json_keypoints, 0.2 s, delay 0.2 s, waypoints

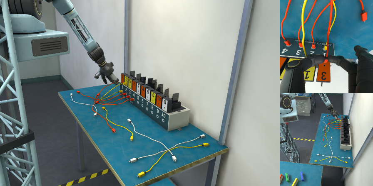R 813 256 927, 51 -15 -85, 27 96 -1, 6, tips 0 -16 157, 30 95 177, 0 13 161, -30 94 176. Camera -370 -868 1493, 74 56 -37, 61 -79 4
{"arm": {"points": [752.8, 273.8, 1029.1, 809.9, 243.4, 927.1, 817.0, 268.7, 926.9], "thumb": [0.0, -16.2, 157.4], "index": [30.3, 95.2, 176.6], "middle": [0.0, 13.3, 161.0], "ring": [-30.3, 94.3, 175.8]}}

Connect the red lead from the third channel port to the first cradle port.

{"arm": {"points": [774.4, 264.9, 1036.3, 832.1, 238.1, 934.1, 837.4, 257.4, 933.9], "thumb": [0.0, -11.8, 155.2], "index": [30.3, 96.2, 175.6], "middle": [0.0, 6.3, 157.0], "ring": [-30.3, 94.4, 175.7]}}
